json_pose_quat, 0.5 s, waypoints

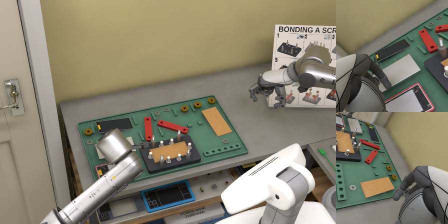R 611 -325 997, 0 0 -100, 71 71 0, 34, tips 14 16 125, 17 86 127, 7 47 80, -11 44 71. L 596 184 893, 0 -10 -99, -100 -3 0, 36, tips 13 -14 127, 16 -87 128, 7 -47 80, -11 -44 71. Base. Camera -352 408 2049, 67 -27 -69, -33 -94 5
{"right": {"position": [0.611, -0.325, 0.997], "rotation": [0.002, -0.383, -0.924, -0.001], "gripper": 0.034, "thumb": [0.014, 0.016, 0.125], "index": [0.017, 0.086, 0.127], "middle": [0.007, 0.047, 0.080], "ring": [-0.011, 0.044, 0.071]}, "left": {"position": [0.596, 0.184, 0.893], "rotation": [0.037, 0.716, -0.696, 0.037], "gripper": 0.036, "thumb": [0.013, -0.014, 0.127], "index": [0.016, -0.087, 0.128], "middle": [0.007, -0.047, 0.080], "ring": [-0.011, -0.044, 0.071]}, "base": [0.000, 0.000, 0.000]}

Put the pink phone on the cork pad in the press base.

{"right": {"position": [0.612, -0.324, 0.997], "rotation": [0.002, -0.384, -0.923, -0.001], "index": [0.016, 0.086, 0.127]}, "left": {"position": [0.594, 0.185, 0.865], "rotation": [0.037, 0.715, -0.697, 0.036], "gripper": 0.030, "thumb": [0.014, -0.019, 0.122], "index": [0.016, -0.082, 0.123], "ring": [-0.010, -0.043, 0.072]}}
